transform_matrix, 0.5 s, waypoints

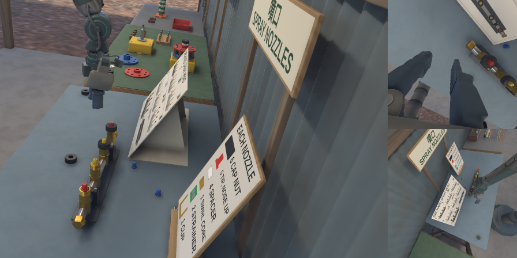R 598 -58 949, 1 -1 -100, 19 -98 1, 44. Base. Camera 580 -1077 1460, 29 83 -48, 96 -24 16
matrix: 0.982 0.188 0.006 0.598 0.188 -0.982 -0.011 -0.058 0.004 0.012 -1.000 0.949; gripper: 0.044
base: 0.000 0.000 0.000

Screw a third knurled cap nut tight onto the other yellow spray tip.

matrix: 0.893 0.450 0.004 0.589 0.450 -0.893 -0.005 0.068 0.001 0.006 -1.000 0.942
